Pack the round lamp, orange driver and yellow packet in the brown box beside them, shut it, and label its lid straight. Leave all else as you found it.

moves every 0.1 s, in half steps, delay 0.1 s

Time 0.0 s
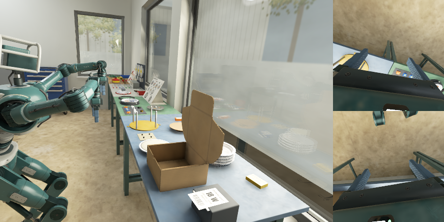C515 R397595528500600500454500589110e406550454 L375574628500600500455500589110e302535630

hold
R500498500 L500498500
R500490500e500490500 L500490500e500490500
R500478500e500478500 L500478500e500478500
R500468500e500468500 L500468500e500468500
R500462500e500462500 L500460500e500462500
R500454500e500456500 L500452500e502456499
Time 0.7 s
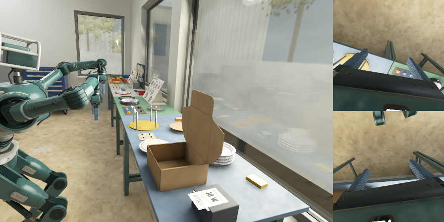C515 R397590528500600500454500589110e406546454 L375570628500600500455500589110e302532630

R500446500e498452501 L500448500e502454499
R500448500e498454501 L500450500e502454499
R500456500e500456500 L500456500e500456500
R500460500e500458500 L500458500e500456500
R500458500e500458500 L500458500e500458500
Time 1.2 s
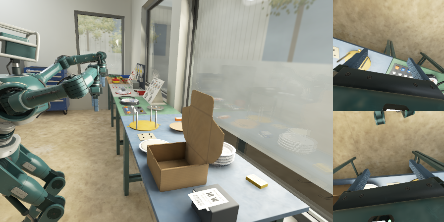C515 R397577528500600500454500589110e406533454 L375557628500600500455500589110e302520629

R500460500e500460500 L500460500e500458500
R500458500e500458500 L500458500e500458500
R500460500e500458500 L500460500e500458500
R500458500e500458500 L500458500e500458500
R500460500e500458500 L500460500e500458500
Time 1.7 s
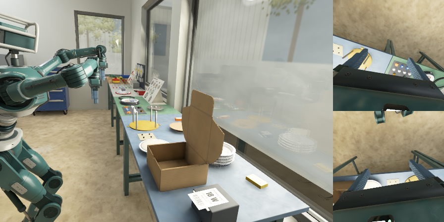C515 R397566528500600500454500589110e406522454 L375546628500600500455500589110e302508629

R500458500e500458500 L500458500e500458500
R500458500e500458500 L500458500e500458500
R500456500e500458500 L500458500e500458500
R500458500e500458500 L500458500e500458500
R500460500e500458500 L500460500e500460500
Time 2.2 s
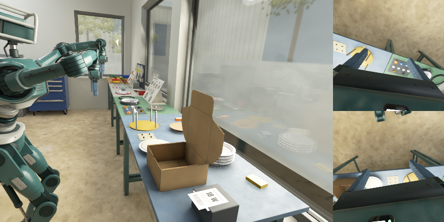C515 R397555528500600500454500589110e406511454 L375535628500600500455500589110e302497629

R500460500e500460500 L500460500e500460500
R500460500e500460500 L500460500e500460500
R500460500e500460500 L500460500e500460500
R500462500e500460500 L500460500e500460500
R500464500e500462500 L500464500e498462501
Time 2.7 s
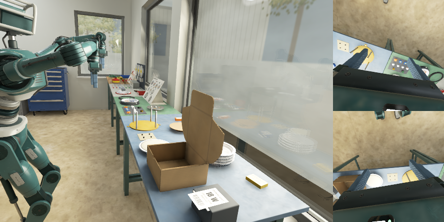C515 R397544528500600500454500589110e406500454 L375524628500600500455500589110e302486629

R500470500e502464499 L500470500e498464504
R500480500e502474499 L500482500e498472504
L500492500
R500498500 L500498500
hold
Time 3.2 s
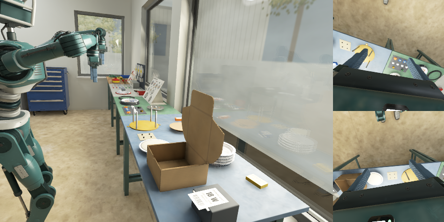C515 R397538528500600500454500589110e406493454 L375518628500600500455500589110e302479630

hold
hold
E499501
E491514
E473541
E452574
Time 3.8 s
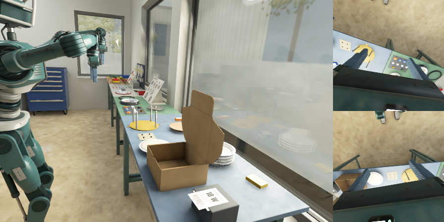C515 R397538528500600500454500589110e406493454 L375518628500600500455500589110e302479630

E436599
E432605
E442590
E463558
hold
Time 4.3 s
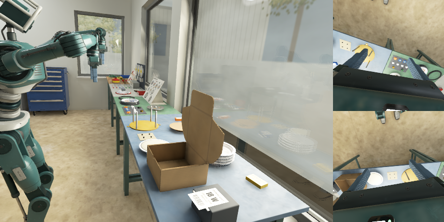C515 R397538528500600500454500589110e406493454 L375518628500600500455500589110e302479630

hold
hold
hold
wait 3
R497500501502500501500
R493502505504504505500
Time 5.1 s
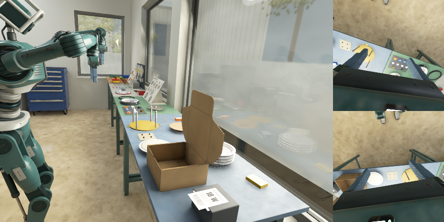C515 R397538528500600500454500589110e406493454 L375518628500600500455500589110e302479630

R483506509506508510500
R472508516509510517500e501502498
R462506522510514522500e500500496
R453504526515518527500e500502493
R445502531515524534500e502512492
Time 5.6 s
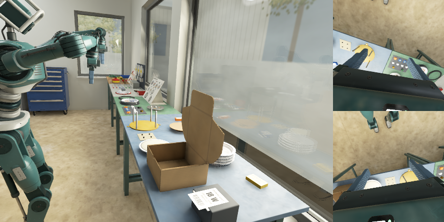C515 R390539532486599508464488592110e406494453 L375518628500600500455500589110e302478630

R439496534516530541500e503516490
R433488540516534548500e502514488
R430478545516540553500e502516488
R433468549514546561500e502516485
R437458549510550568500e502518485
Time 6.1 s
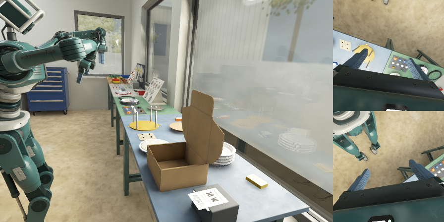C515 R373536542454583531504467594110e407497451 L375518628500600500455500589110e302479630

R447446553506556575500e501518482
R461436556501560583500e501520482
R481430558497562590500e500518484
R504428558492564595500e500520484
R528434555486566598500e500524484
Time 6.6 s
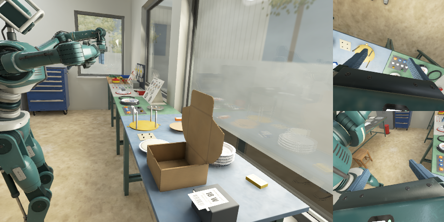C515 R363522555434544560563489577110e407501447 L375518628500600500455500589110e302479630

R552444550482566605500e499524481
R575460545479568610500
R594482538476568611500
R608508525473568611500
R613536512470568612500
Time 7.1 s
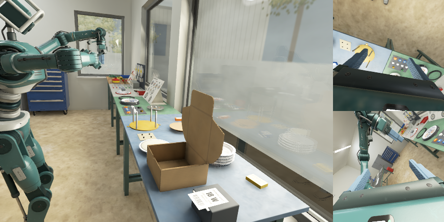C515 R381510569466503594561577519110e407507443 L375517628500600500455500589110e302479630

R615564497469568611500
R606588480468568608500
R595610462467570606500
R576626444466570600500
R554634430464568595500
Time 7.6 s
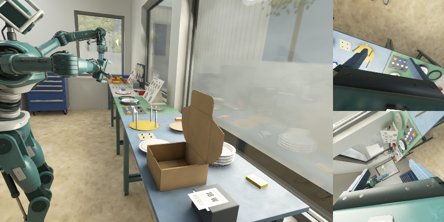C515 R408532564518526595465592482110e406511437 L375518628500600500455500589110e302479630

R532636417462568587500
R510632406462566579500
R491622398459564571500
R477608395459558564500
R466594395458554557500
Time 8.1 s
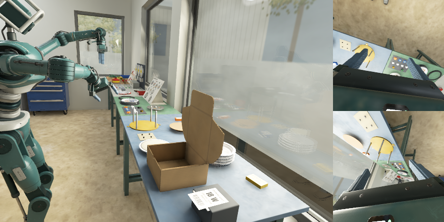C515 R412566540530574560407537501110e404516433 L375517628500600500455500589110e302479630

R456578399459550548500
R451562405460544542500
R451548412464538535500
R455534421467532530500
R460524433470526524500e497512494
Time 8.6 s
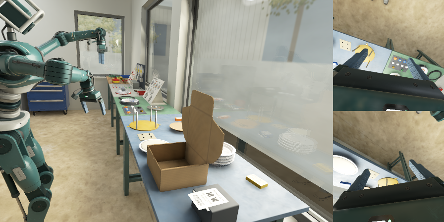C515 R400583514512597520406505534110e403518430 L375518628500600500455500589110e302479630

R466516446476520518500
R474510457480514514500
R482506471486510508500
R490504485491506504500
R497502494
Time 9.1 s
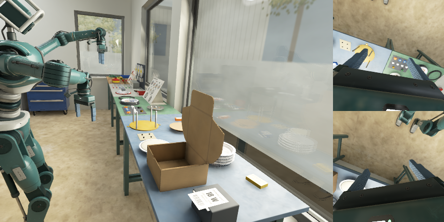C515 R393586502501600501412500548110e402520428 L375518628500600500455500589110e302479630

hold
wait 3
L502502497498498499500
L506506490495494497500
L511512481491492495500
L515518474488488493500
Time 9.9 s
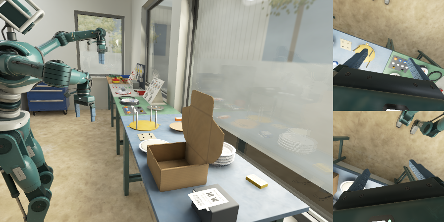C515 R393587502500600500412500548110e402520428 L376518627501600499453502588110e302479630

L519522467483482493500e501506503
L522524457479478493500e501506503
L525524448474474492500e500510504
L528526440469470494500e500514507
L528524435464464495500e500516507
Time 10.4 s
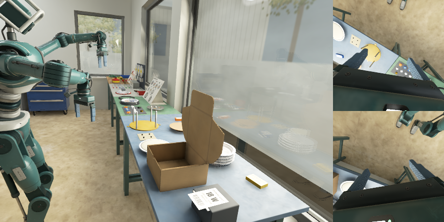C515 R393587502500600500412500548110e402520428 L381524617509598483440519578110e302481631

L530522427458458497500e499518509
L530518423453452501500e497518510
L530514420449448505500e497520510
L528510419443444511500e497522510
L530504420436440519500e496524511
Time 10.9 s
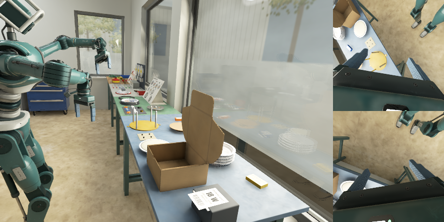C515 R393587502500600500412500548110e402520428 L389529598523585453417542536110e302485633

L529498425431436525500e496524511
L530494432427434532500
L531492442423432541500
L532490452419430548500
L533496466415428555500
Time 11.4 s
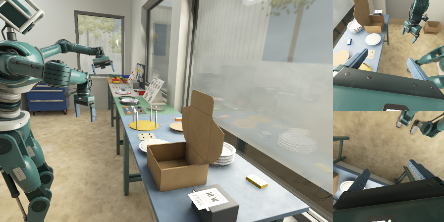C515 R393587502500600500412500548110e402520428 L397529579541554427409516461110e301492636

L532502481414428561500
L529512494411428567500
L527524506409428570500
L523538520407428574500
L522546531408424572500
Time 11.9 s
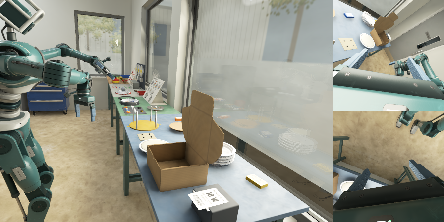C515 R393587502500600500412500548110e402520428 L404529574565528430457437435110e299499638

L519552543416422567500
L512556551427424559500
L501564551435426557500
L486574549440428556500
L466584543447432557500
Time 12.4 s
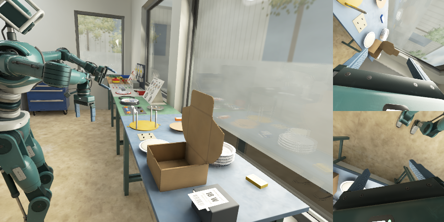C515 R393587502500600500412500548110e402520428 L409544585587535466540409509110e298506640

L447590536451434557500e494522503
L432590526457438559500e491526504
L420586519464442558500e495526501
L411580511469446558500e495520501
L404570503475450555500e494518503
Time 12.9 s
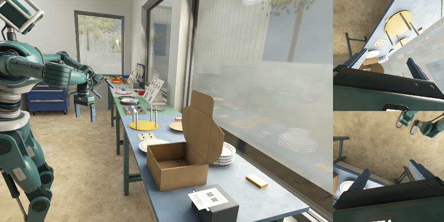C515 R393587502500600500412500548110e402520428 L394567594572569492553453571110e296513641

L401562496481456554500e497518501
L402550494485460551500e498518499
L406538495489466547500e495512501
L412530493492470542500e495508501
L419520493494474538500e498508499
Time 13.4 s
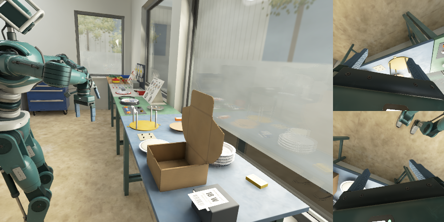C515 R393587502500600500412500548110e402520428 L369583593533594499532490594110e294517641

L428512493497480533500e496512500
L438508492500484528500
L450506495500488523500
L464504495499490518500
L476502498500494512500
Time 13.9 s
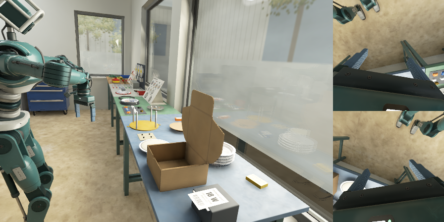C515 R393587502500600500412500548110e402520428 L351586591506600500516499599110e293520641

L487500499500498507500
hold
L500500500
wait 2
B501499499
B506497494
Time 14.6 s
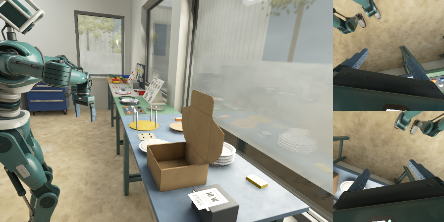C515 R393587502500600500412500548110e402520428 L347586591500600500513500599110e293520641

B515492486
B525486477
R504502500 B535480468
B542475461
B548471455
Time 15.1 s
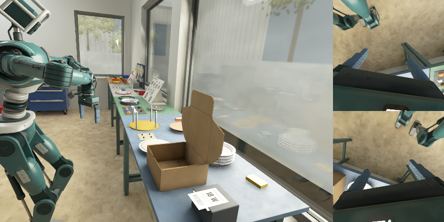C515 R403586495501600500415501553110e408520421 L363586587500600500519500598110e312520640

B553468450
B557466446
B558464444
B558464444
B557465446
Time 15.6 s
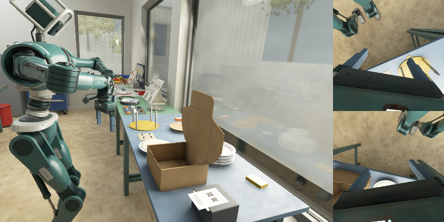C515 R432586472500600500427500568110e422520398 L410587569500600500537500593110e369520631

B554467449
B550470453
B544474458
B536479466
B527484474
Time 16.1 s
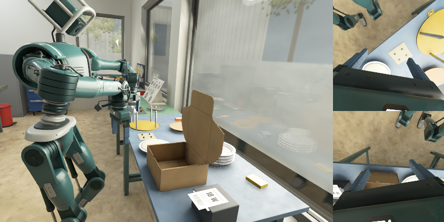C515 R455587443500600500440500580110e432520373 L451587543500600500553500584110e423520611

R498498502500500500500 B519489482
B509495491
hold
hold
hold
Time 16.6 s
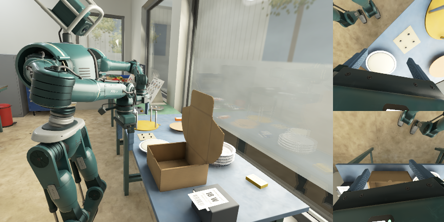C515 R461587434500600500445500584110e434520364 L463587533500600500558500581110e438520603

hold
hold
hold
R503474522500498500500 L508504500500510500500
R509448544500494500500 L518510497500522500500
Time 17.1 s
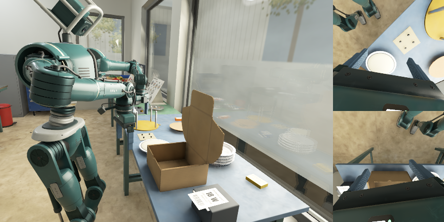C515 R461586434500600500445500584110e434520365 L462587534500600500558500581110e438520604

R516436569500490500500 L528516497500530500500
R517442585500490500500 L530518497500534500500
R521462601500490500500 L532518497498536500500
R523482609500490500500e575490598 L532518497498536500500
R523496613500490500500e567494602 L534518497500536500500
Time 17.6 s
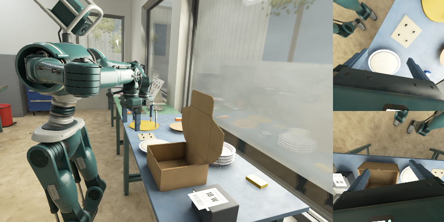C515 R464574449500600500440500580110e449515379 L468590533500600500575500566110e441521601

R523504611500490500500e557498608 L532516495500536500500
R523524603502490500500e545510599 L532516495500536500500
R521548593502488500500 L532518495500536500500
R516578569502488500500 L532518497500536500500
R511600546500490500500 L532516495500536500500
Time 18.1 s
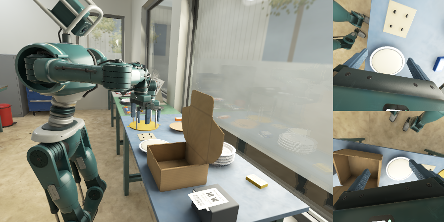C515 R470576478500600500432500574110e463517406 L477594532500600500593500537110e445523597

R507610532500490498500 L532516495500538500500e517498483
R507610530502490498500 L532518495498538500500
R507596526502492498500 L532518497498536500500
R505576520500494500500 L532518497500536500500
R504542510500496500500 L532516497500536498500
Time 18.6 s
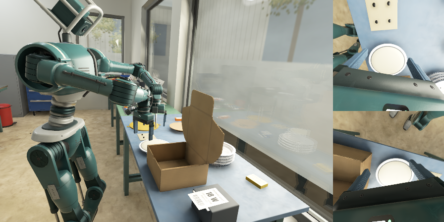C515 R473604491500600500425500567110e464531418 L486600531499600500600501501110e449524592

L532518495500536500500
L532518495500536500500
R500500498 L532516495500536500500
L532516497498536500500
L532518497498536500500
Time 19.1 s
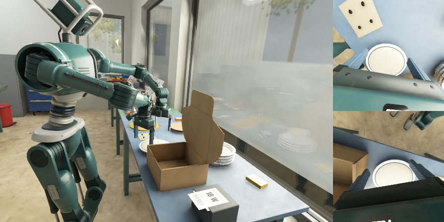C515 R473609492500600500424500565110e464534420 L495604530500600500595500468110e453526587

L532518495500538500500
L532516495500536498500e517502475
L526514497500530498500
L520510499500524500500
L512506498500514500500
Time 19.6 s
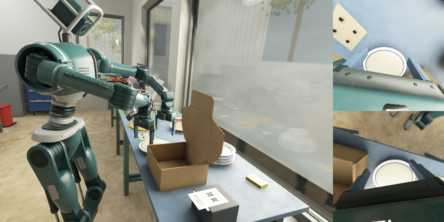C515 R473609492500600500424500565110e464535420 L503608529500600500580500440110e457527581

hold
hold
hold
hold
R498524502 L504520502
R496548502 L508542502
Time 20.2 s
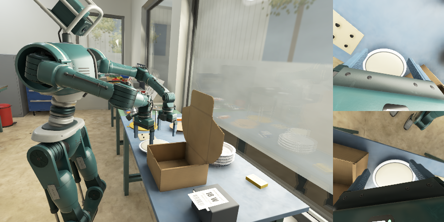C515 R473609492500600500424500565110e464534420 L505609529500600500576500435110e457528580

R496564502e492528510 L506556502
R500564502e492528512 L506556500
R500558500e492526512 L502550500
R500546500 L500540500
R504524506502500498500 L496522496
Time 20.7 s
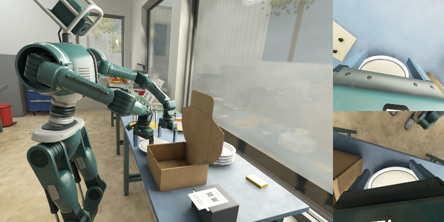C515 R473624492499600500424500565110e462542423 L506622529500600500576500435110e458535576

R508508510502500498497 L490508490498500500497
R510500512 L490500488
R510500510500500500497 L490500490500500500497
R508500508 L494500492
R506498506500500500497 L494500494500500500497
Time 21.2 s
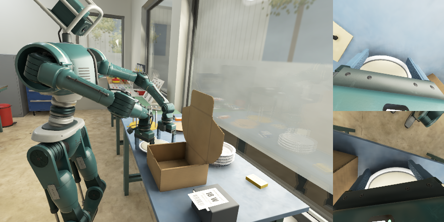C515 R474627494500600501424500565105e461544425 L505625527500600499576500435105e458537575

R506498506
R506498506502500498497 L494500492498502502497
R506498506502500498500
R506498506502500498497 L492500490498502502497
hold
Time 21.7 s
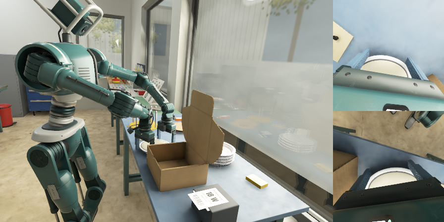C515 R474627494500600500424500565103e461544426 L505625527501600500576500435102e458537575

R506498506502500498497 L492500490498502502497
hold
R506498506502500498497 L492500490498500502497
R506494506 L492496490
R508480506 L492482490
R508466508 L492468490
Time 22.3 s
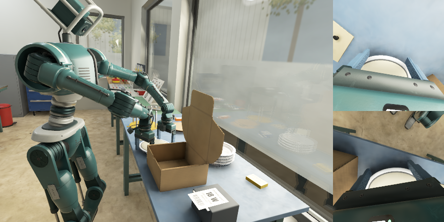C515 R474627494499600499424500565102e461544426 L505625527501600501577500436101e458536575

R508458508 L492462488
R506462508 L492468488
R508476508 L492482488
hold
hold
